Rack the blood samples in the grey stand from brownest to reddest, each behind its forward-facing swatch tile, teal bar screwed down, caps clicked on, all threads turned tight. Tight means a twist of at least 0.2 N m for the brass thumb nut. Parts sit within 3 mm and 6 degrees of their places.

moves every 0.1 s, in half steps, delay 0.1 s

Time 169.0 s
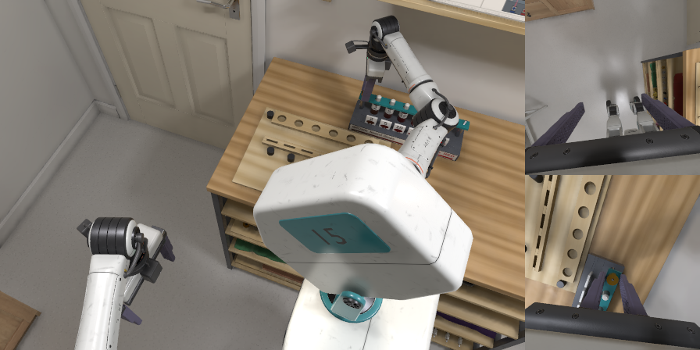C559 R589768487500600500495500600032e611711416 L448719315500600500538500593128e451662241

R500500500498396501500
R500500500500396500500
R500500500500394500500e498504501
R500500500500394500500
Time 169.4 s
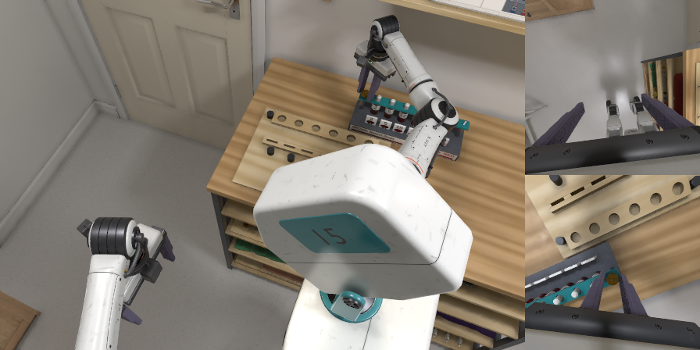C559 R588768488500600500432500573032e611710416 L448719315500600500538500593128e451662241

R500500500500396500500
R500498500500402500500
R500498500500440500500
R500500500499480498500
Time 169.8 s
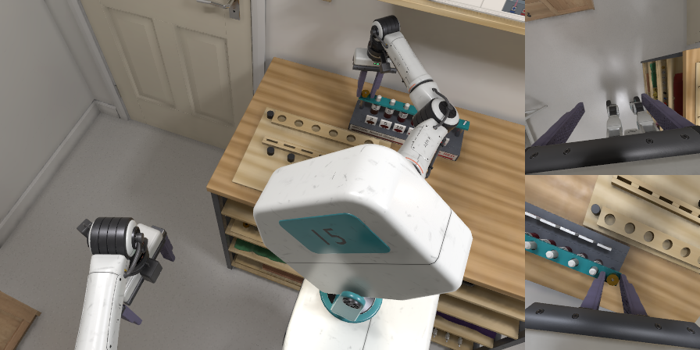C559 R589768487499600500400499498032e611710416 L448719315500600500538500593128e451662241

hold
R500500500500500500500
hold
R500500500500500500487
